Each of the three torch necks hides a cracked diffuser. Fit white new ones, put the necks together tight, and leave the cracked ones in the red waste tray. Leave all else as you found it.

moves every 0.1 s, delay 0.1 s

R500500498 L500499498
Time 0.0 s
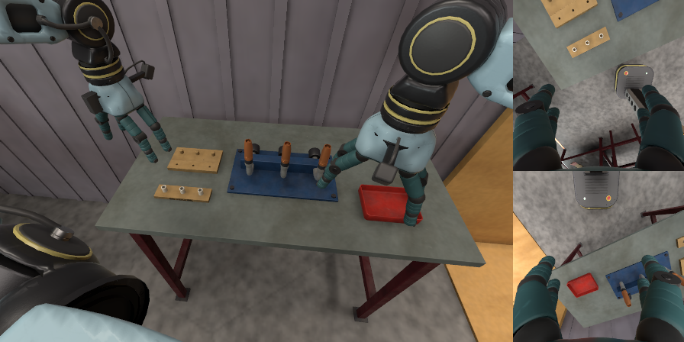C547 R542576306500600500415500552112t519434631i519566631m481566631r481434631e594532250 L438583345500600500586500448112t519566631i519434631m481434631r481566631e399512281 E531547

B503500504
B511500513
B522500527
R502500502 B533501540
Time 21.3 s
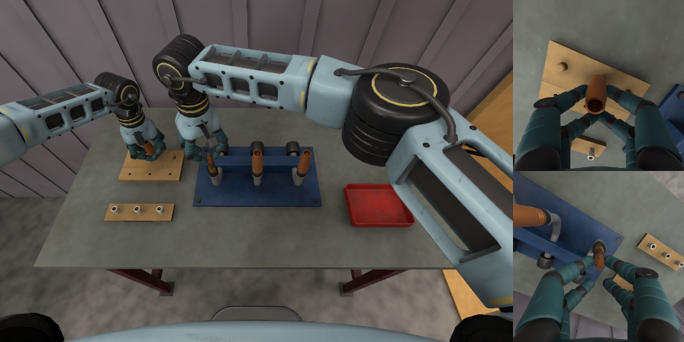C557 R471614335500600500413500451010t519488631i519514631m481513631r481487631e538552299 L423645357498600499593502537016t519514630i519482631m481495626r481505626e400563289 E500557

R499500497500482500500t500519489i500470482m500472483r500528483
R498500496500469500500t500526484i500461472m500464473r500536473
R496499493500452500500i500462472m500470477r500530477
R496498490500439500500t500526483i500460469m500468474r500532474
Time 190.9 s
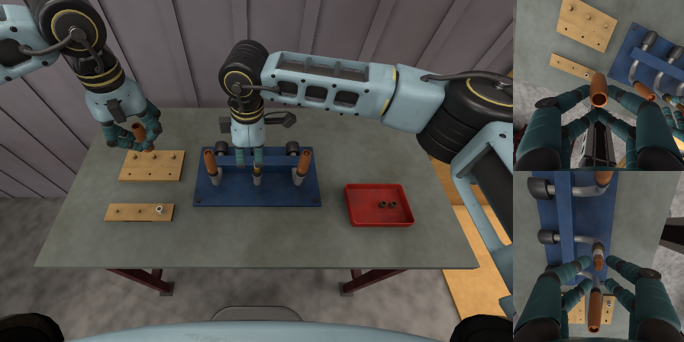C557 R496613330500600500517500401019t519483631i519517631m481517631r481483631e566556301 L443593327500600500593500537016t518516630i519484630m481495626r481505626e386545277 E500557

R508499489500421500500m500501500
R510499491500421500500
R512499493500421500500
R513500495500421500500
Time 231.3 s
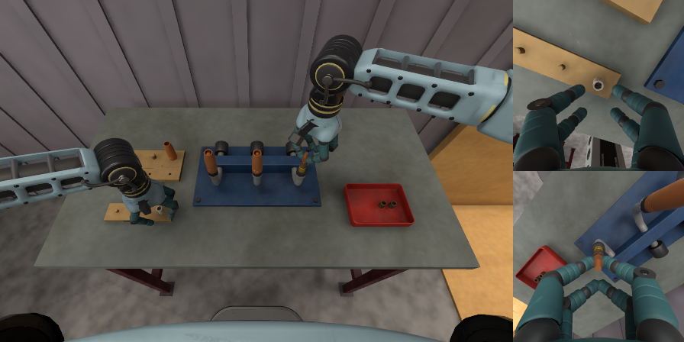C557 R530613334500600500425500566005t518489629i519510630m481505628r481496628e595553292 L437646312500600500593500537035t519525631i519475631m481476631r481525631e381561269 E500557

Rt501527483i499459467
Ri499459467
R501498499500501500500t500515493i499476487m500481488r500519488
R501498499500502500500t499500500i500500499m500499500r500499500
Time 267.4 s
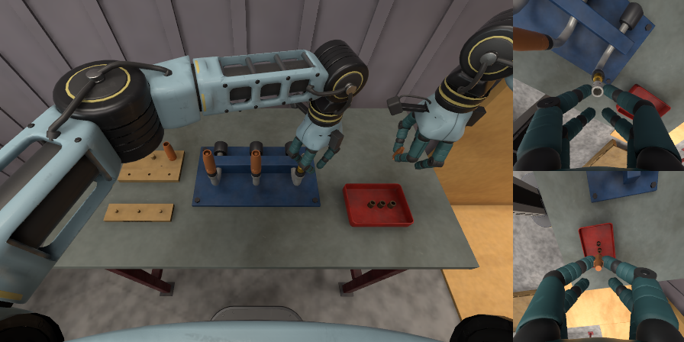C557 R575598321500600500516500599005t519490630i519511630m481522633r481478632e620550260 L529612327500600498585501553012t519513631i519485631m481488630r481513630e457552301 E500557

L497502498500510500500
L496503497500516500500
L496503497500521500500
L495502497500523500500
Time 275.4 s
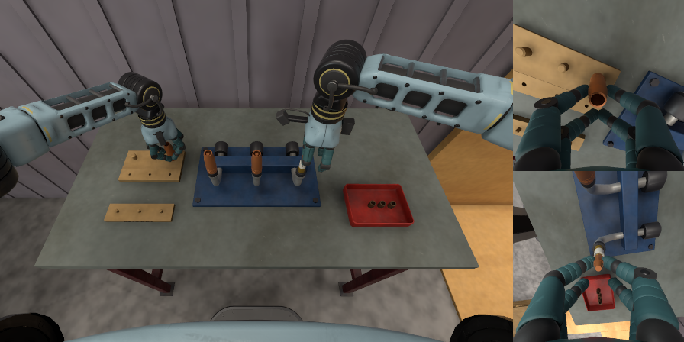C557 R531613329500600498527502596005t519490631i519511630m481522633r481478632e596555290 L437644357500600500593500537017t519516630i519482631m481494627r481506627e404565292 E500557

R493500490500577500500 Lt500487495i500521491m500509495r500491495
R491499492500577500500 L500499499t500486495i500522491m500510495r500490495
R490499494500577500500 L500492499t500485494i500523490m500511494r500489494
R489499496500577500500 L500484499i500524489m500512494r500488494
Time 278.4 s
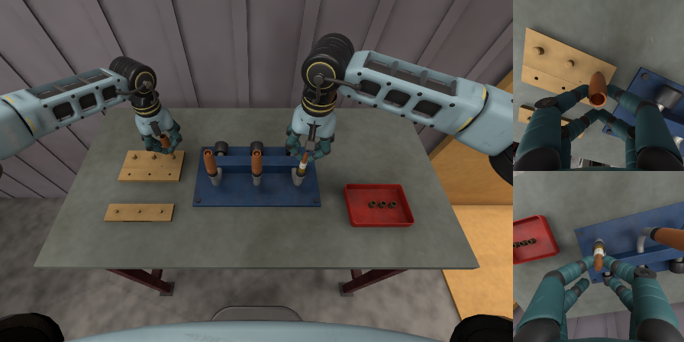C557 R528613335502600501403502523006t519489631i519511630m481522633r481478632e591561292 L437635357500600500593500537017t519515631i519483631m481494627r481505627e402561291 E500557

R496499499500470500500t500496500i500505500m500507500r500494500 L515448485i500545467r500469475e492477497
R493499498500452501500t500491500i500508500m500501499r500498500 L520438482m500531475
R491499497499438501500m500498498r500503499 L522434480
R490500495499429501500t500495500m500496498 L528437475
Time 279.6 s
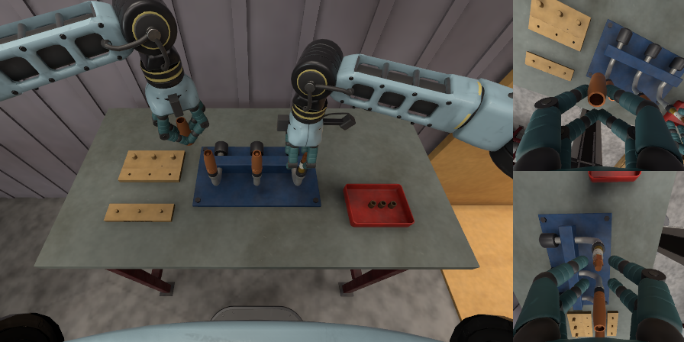C557 R523613330500600500509500400026t519479631i519521631m481521631r481479631e590558294 L465595331500600501593500537016t519514630i519483631m481495627r481505627e400545291 E500557

R507500489500423500500
R509500491500423500500
R510499493500423500500
R511499495500423500500
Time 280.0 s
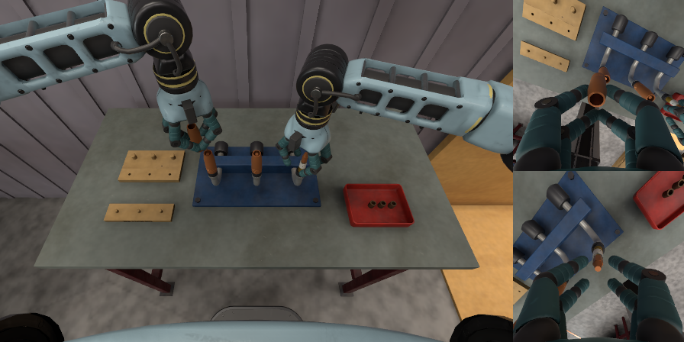C557 R524613327500600500580500440026t519479631i519521631m481521631r481479631e593557292 L470593327500600500593500537016t519514630i519482631m481495627r481505627e402544292 E500557

R512499497500423500500
R513499500500423500500
R512499502500423500500
R511499505500423500500e504493498
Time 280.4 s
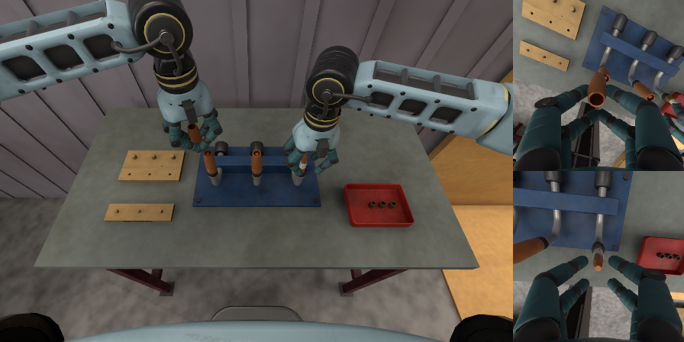C557 R528613326500600500598500519026t519479631i519521631m481521631r481479631e596557290 L471593326500600500593500537016t519514630i519482631m481495627r481505627e402544292 E500557

R509500507500423500500 Le501496500
R507500509500423500500
R505499510500423500500 Li500545466
R503499510500427500500
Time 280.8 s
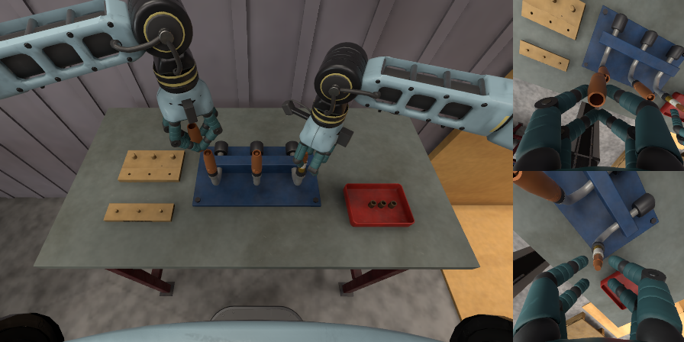C557 R531613328500600500551500586026t519479631i519521631m481521631r481479631e597554289 L471593326500600500593500537016t519514630i519482631m481495627r481505627e402543292 E500557

R501499509500435500500
R500500506500454500500
hold
hold
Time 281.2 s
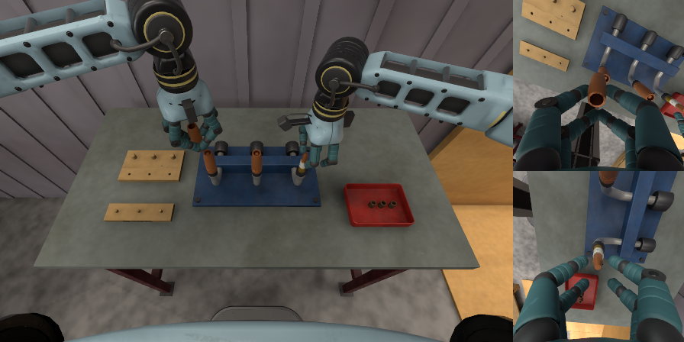C557 R532613331500600500482500598026t519479631i519521631m481521631r481479631e596554290 L471593326500600500593500537016t519514630i519483631m481495627r481505627e402543292 E500557

hold
hold
hold
Rt500505500i500496500m500494500r500505500
hold
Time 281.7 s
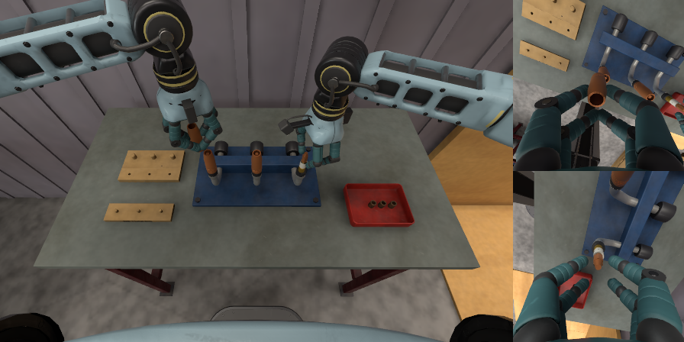C557 R532613332500600500473500596026t519479631i519521631m481521631r481479631e596554290 L471593326500600500593500537016t519514630i519483631m481495627r481505627e402543292 E500557

Rt500505500r500505500
R500499498500501500500t500505500i500496501m500494500r500505500
R500499498500503500500t500505500i500496501m500494500r500505500
R500499498500507500500t500505500i500496500r500505500
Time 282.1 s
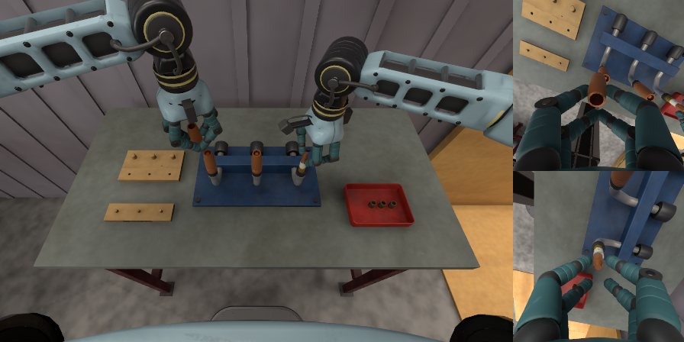C557 R532613332500600500473500596016t519485631i519517631m481515631r481484631e596554290 L471593326500600500593500537016t519514630i519483631m481495627r481505627e402543292 E500557

R501499496500518500500t500504500i500495500r500505500
R501499494500531500500t500503499i500494498m500495498r500505498
R500500491500548500500t500511494i500482492m500483491r500516492
R498500489500562500500t500519489i500472483m500473483r500525484
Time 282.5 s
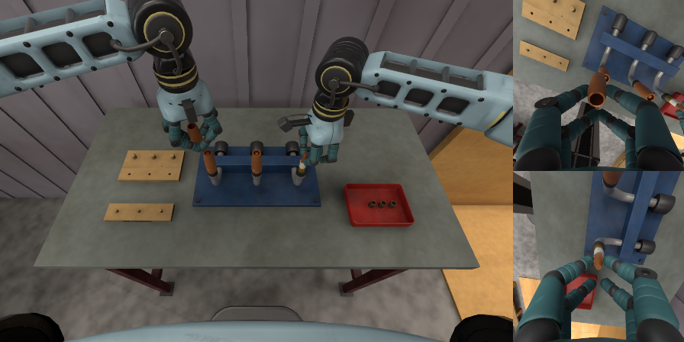C557 R532613331500600500488500599009t518488631i519513631m481510631r481490631e597554290 L471593326500600500593500537016t519514630i519483631m481495627r481505627e402543292 E500557

R496499488500571500500t500519489i500472483m500475484r500524485
R494499489500575500500t500522488i500468479m500473481r500526482
R492499490500576500500t500525485i500464474m500469476r500531477
R490499492500576500500t500526484i500462472m500467474r500532475e494500504 Lt499471484i501546465
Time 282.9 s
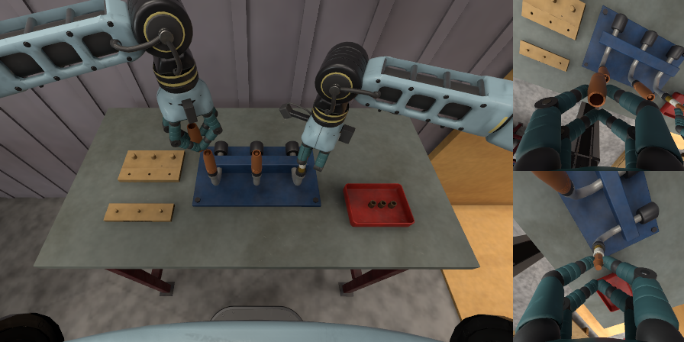C557 R531613328500600500555500583006t518490630i519511630m481504628r481494628e597555289 L471593326500600500593500537016t519514630i519483631m481495627r481505627e402543292 E500557

R489498494500577500500m500468474
R489498497500577500500
R488498499500577500500
R489499502500577500500
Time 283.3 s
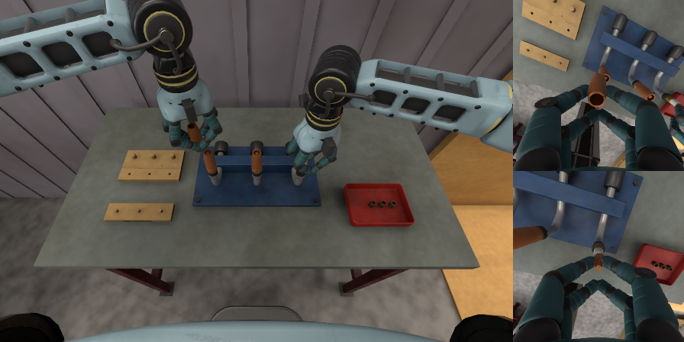C557 R528613326500600500599500515005t518490630i519511630m481504628r481494628e596556290 L471593327500600500593500537016t518515630i519483631m481495627r481505627e402543292 E500557

R490499504500577499500
R491499506501577499500
R493499508501577499500
R494498510501577500500
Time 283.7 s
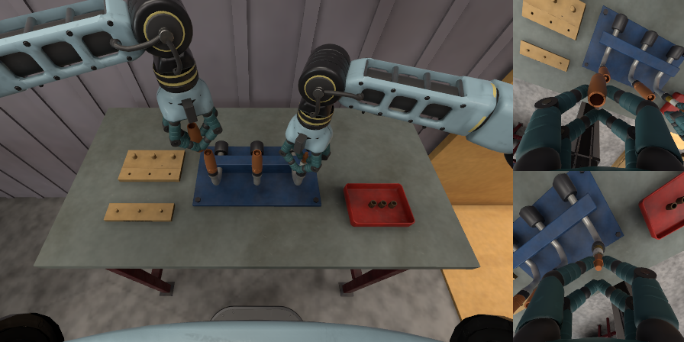C557 R524613327500600499578500437005t518490630i519511630m481504628r481494628e593557292 L471593327500600500593500537016t518515630i519483631m481495627r481505627e403543292 E500557

R497498511501577500500
R499498511500577500500
R502498511500576500500
R505498510500576500500e496500502
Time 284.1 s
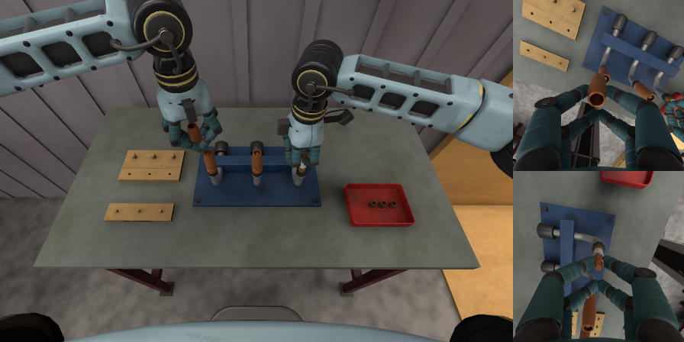C557 R522613330500600500505500400005t518490630i519511630m481504628r481494628e590558293 L471593326500600500593500537016t518515630i519483631m481495627r481505627e402543292 E500557

R507498509501576499500i500462471e498499501
R509498508501577499500e500499500
R511498506500577499500
R512498504500576500500
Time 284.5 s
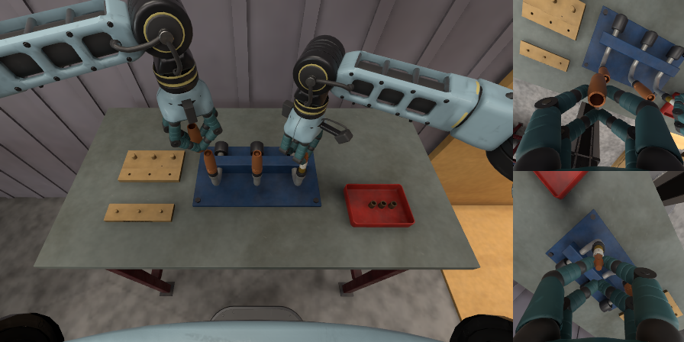C557 R524613333500600500430500429005t518490630i519511630m481504628r481494628e590559293 L471593326500600500593500537016t518515630i519483631m481495627r481505627e402543292 E500557

R512498501500572500500
R511498500500564500500
R508498498500545500500
hold
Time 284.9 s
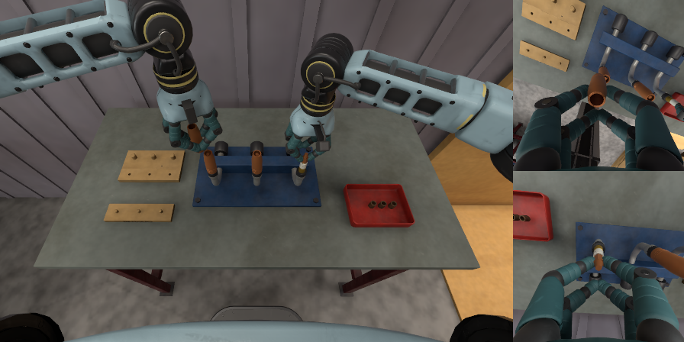C557 R527613335500600500400500500005t518490630i519511630m481504628r481494628e592560292 L471593326500600500593500537016t518515630i519483631m481495627r481505627e402543292 E500557

hold
hold
R500498499500501500500
hold
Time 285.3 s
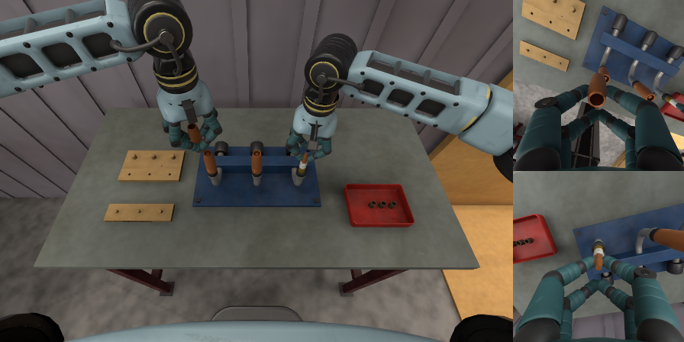C557 R528613335500600500402500522005t518490630i519511630m481504628r481494628e592560292 L471593326500600500593500537016t518515630i519483631m481495627r481505627e402543292 E500557

hold
R500498499500499500500t501520489i499469479m500474481r500526482
R500498499500496500500t500507497i500488495m500490495r500510495
R498498499500484500500t500499500i500501500m500501500r500499500
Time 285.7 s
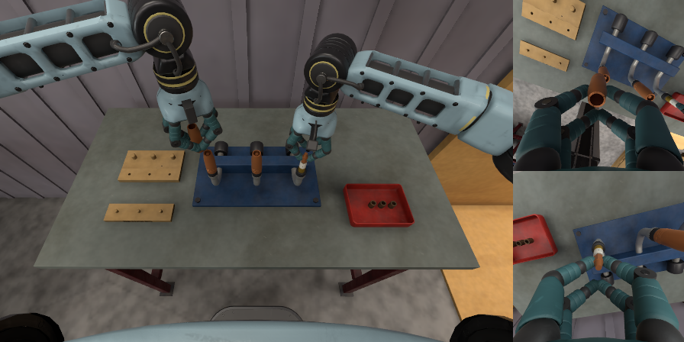C557 R528613335500600500402500522005t519490630i519511630m481504628r481494628e592560292 L471593326500600500593500537016t518515630i519483631m481495627r481505627e402543292 E500557

R495498499500469500500t499497500i500503500m500503500r500497500
R492499498500451500500t500496500i500504500m500504500r500496500
R490499496500436500500
R489500494500427500500t500498500
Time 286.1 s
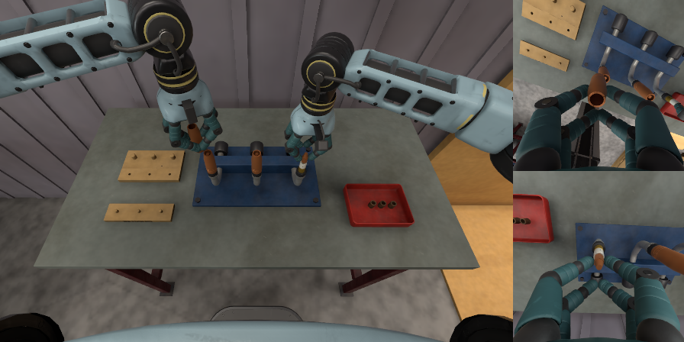C557 R527613335500600500401500487013t518486630i519515631m481508629r481491628e591560293 L471593326500600500593500537016t518515630i519483631m481495627r481505627e402543292 E500557

R489500492500423500500m500505501r500497501
R491500490500422500500t500499501i500501500m500507502r500495502 Lt501471484i499546464
R493499488500422500500t500498501i500501500m500507502r500494502
R496499487500421500500m500506502
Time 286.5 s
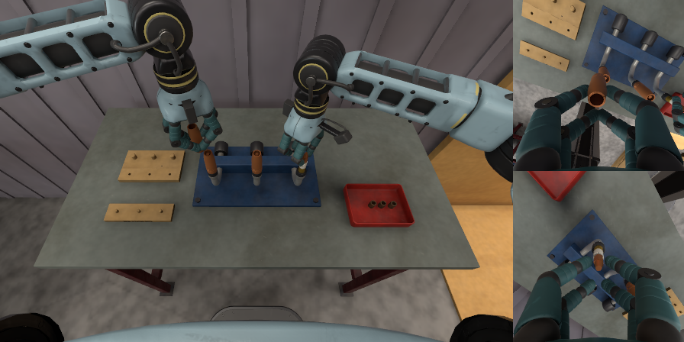C557 R523613333500600500442500418016t518484630i519516631m481513630r481487630e589559294 L471593326500600500593500537016t519515630i519483631m481495627r481505627e402543292 E500557

R498499486500421500500i500501500r500496501e503495499
R501500487500421500500e505494498
R504500487500421500500
R506499488500422500500m500501500
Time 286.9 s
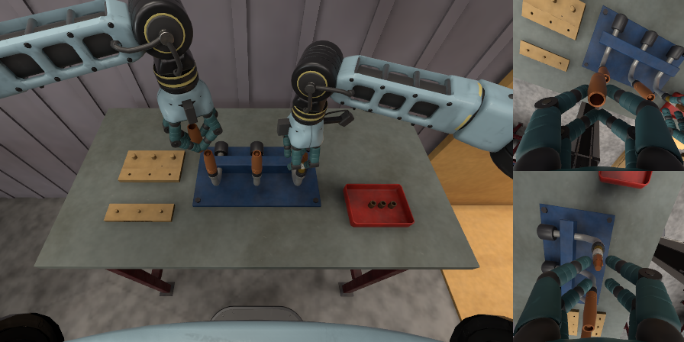C557 R523613329500600500524500403018t518483631i519517631m481517631r481483631e590558293 L471593326500600500593500537016t519515630i519483631m481495627r481505627e402543292 E500557

R508499489500421500500
R510499491500422500500
R511499493500421500500
R512500496500421500500
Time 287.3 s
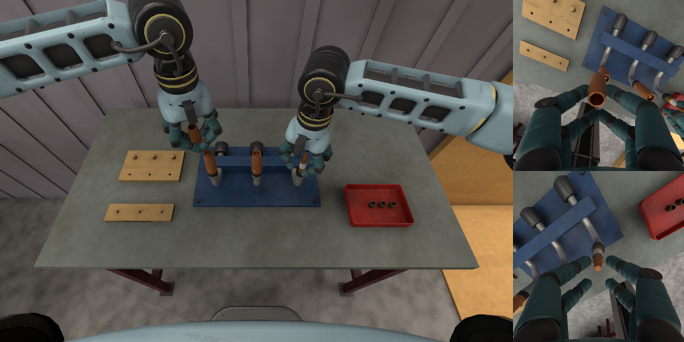C557 R525613326500600500589500455018t518483631i519517631m481518631r481482631e593557292 L471593326500600500593500537016t519515630i519483631m481495627r481505627e402543292 E500557

R513500499500421500500
R512500502500421500500
R512499504500421500500
R510499506500421500500
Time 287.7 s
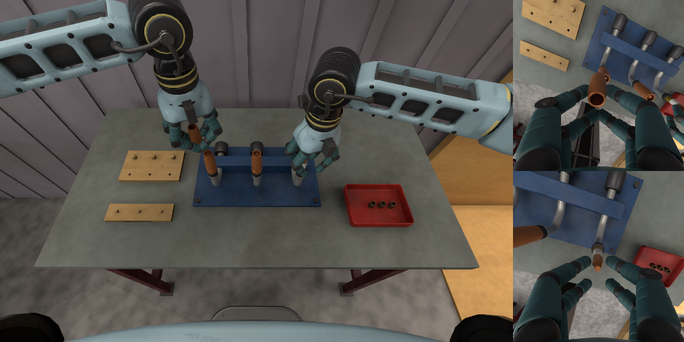C557 R529614326500600500592500538019t518483631i519517631m481518631r481482631e596557290 L471593326500600500593500537016t519515630i519483631m481495627r481505627e402543292 E500557

R509499508500421500500
R506499509500422500500e499496501
R504499510500422500500e498495502
R501499510500426500500e495494504
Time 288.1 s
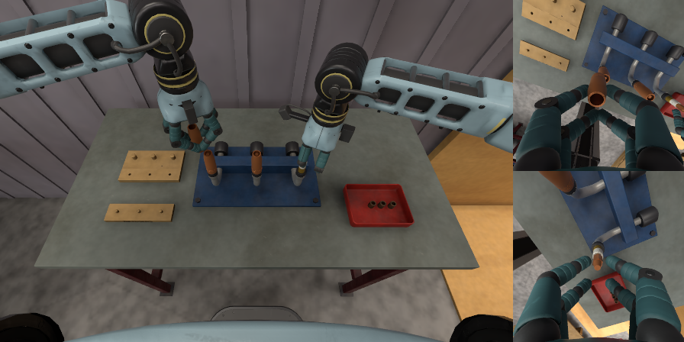C557 R532613329500600500532500595019t518483631i519517631m481518631r481482631e597556289 L471593326500600500593500537016t519515630i519483631m481495627r481505627e402543292 E500557

R500500509500434500500
R499499506500453500500
R499500503
hold
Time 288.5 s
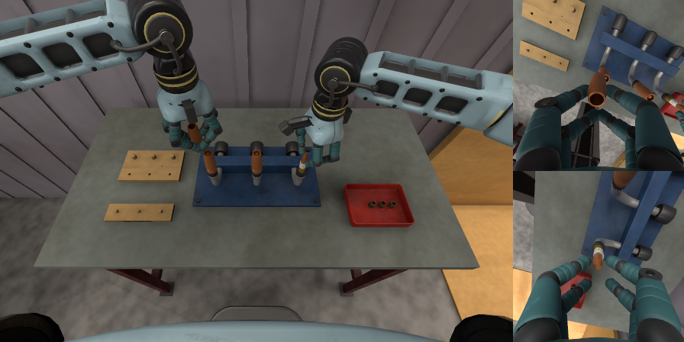C557 R532613332500600500466500594019t518483631i519517631m481518631r481482631e596554290 L471593326500600500593500537016t519515630i519483631m481495627r481505627e402543292 E500557

hold
hold
hold
Rt500505500i500496500m500495500r500504500
R500499498500501500500
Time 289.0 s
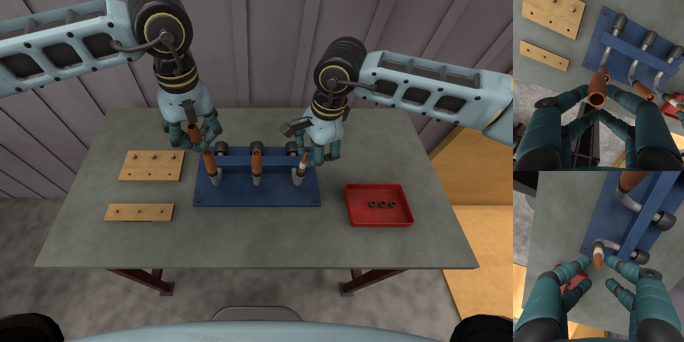C557 R532613332500600500461500592018t518483631i519517631m481518631r481482631e596554290 L471593326500600500593500537016t519515630i519483631m481495627r481505627e402543292 E500557

R500499498500503500500t500505500i500496500m500495500r500504500
R501499498500506500500t500504500i500496500m500495500r500504500
R501499496500518500500t501500500i500496500m500496500r500504500
R501500494500532500500t500506497i500492497m500491496r500508497 Lt499472485i499546463
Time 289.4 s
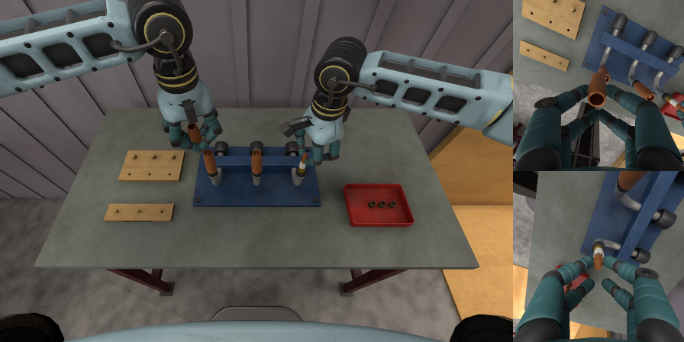C557 R532613332500600500465500594010t518488631i519513631m481512631r481487631e596554290 L471593326500600500593500537016t519515630i519483631m481495627r481505627e402543292 E500557

R500500491500550500500t500518491i500475487m500476486r500524487
R500500488500563500500t500527484i500463474m500465474r500535475
R498499488500572500500t500527484i500464474
R495499488500576500500i500463473m500469476r500531477
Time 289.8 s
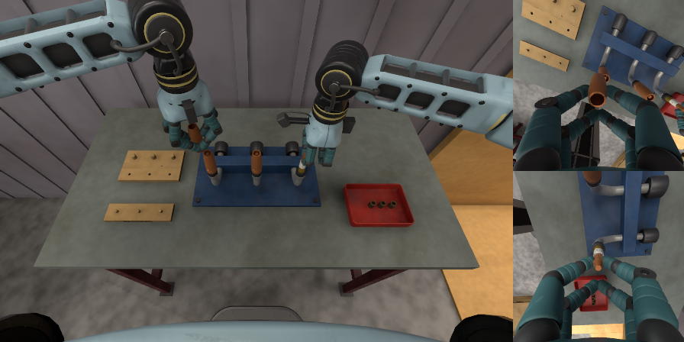C557 R532613329500600500517500599005t518490630i519511630m481504628r481494628e597555290 L471593326500600500593500537016t518515630i519483631m481495627r481505627e402543292 E500557

R493499489500578500500r500531476
R491499491500579500500
R490499493500579500500i500463472
R488499495500579500500e493499505
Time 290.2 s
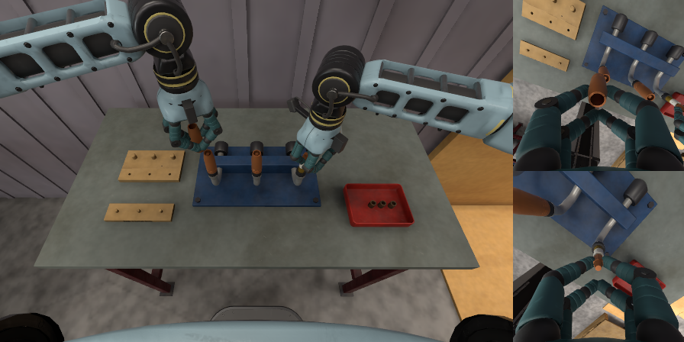C557 R530613326500600500585500553005t518490630i519511630m481504628r481494628e597556289 L471593327500600500593500537016t518515630i519483631m481495627r481505627e402543292 E500557

R488499498500579500500e491499506
R488499501500579500500
R489499503500579500500
R490499505500579500500
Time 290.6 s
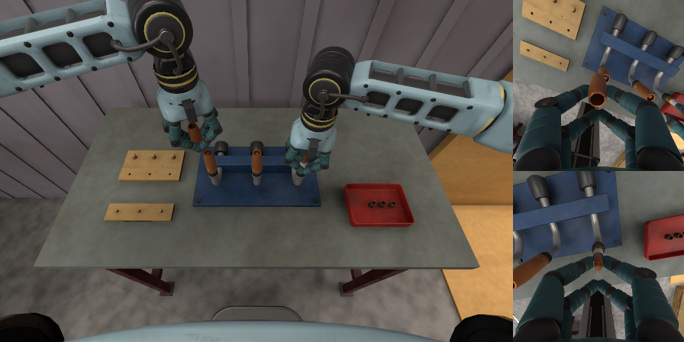C557 R526613326500600500596500471005t518490630i519511630m481504628r481494628e595556291 L471593327500600500593500537016t518515630i519483631m481495627r481505627e402543292 E500557

R492499508500579500500
R493499509500578500500
R496499511500578500500
R498499511500578500500
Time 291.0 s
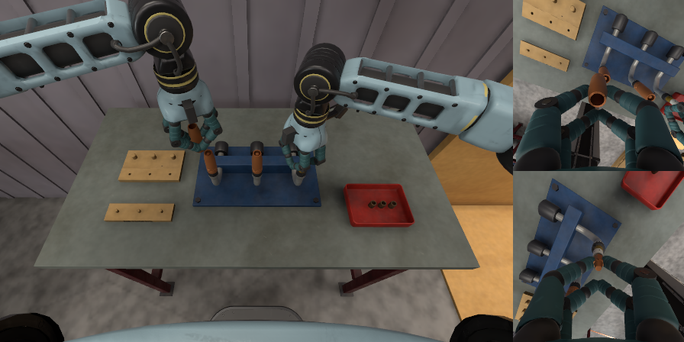C557 R523613328500600499541500409005t518490630i519511630m481504628r481494628e592557293 L471593326500600500593500537016t518515630i519483631m481495627r481505627e403543292 E500557

R501499511501579499500
R504499511501579499500
R506499510500579499500
R508499509500578500500 Lt501471485i499546464
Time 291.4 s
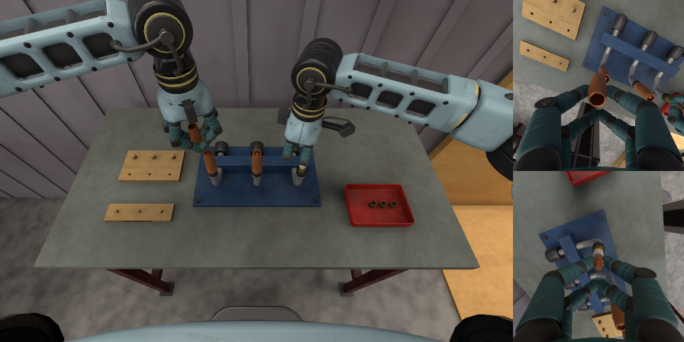C557 R523613332500600500457500410005t518490630i519511630m481504628r481494628e590559294 L471593326500600500593500537016t518515630i519483631m481495627r481505627e402543292 E500557

R510499506500578500500 Li499546464
R512499504500577500500e504500498 Li499546464
R512499502500574500500 Lt500471484i499545464
R511499500500566499500 Li499545464
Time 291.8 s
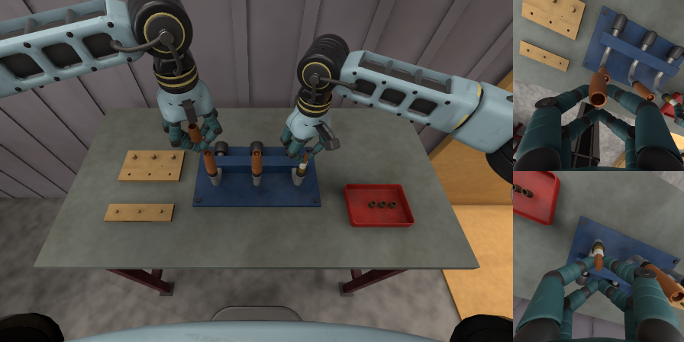C557 R526614335500600500404500472005t518490630i519511630m481504628r481494628e590560293 L471593326500600500593500537016t519515631i519483631m481495627r481505627e402543292 E500557

R508499499500547499500 Li499545464
Li499545464
Li499545464
Li499545464
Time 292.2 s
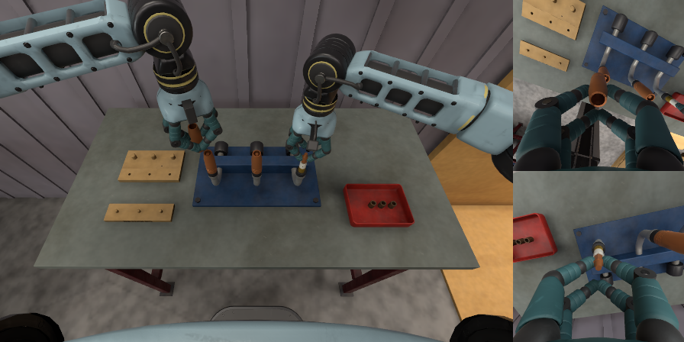C557 R528614335500600500402500521005t518490630i519511630m481504628r481494628e592560292 L471593326500600500593500537016t519515631i519483630m481495627r481505627e402543292 E500557

Li499545464
Li499545464
Rt501520489i500470480m500476483r500525483
R500498499500499500500t500507497i500489495m500491495r500509495
R500498499500496500500t500499500i500501500m500501500r500499500
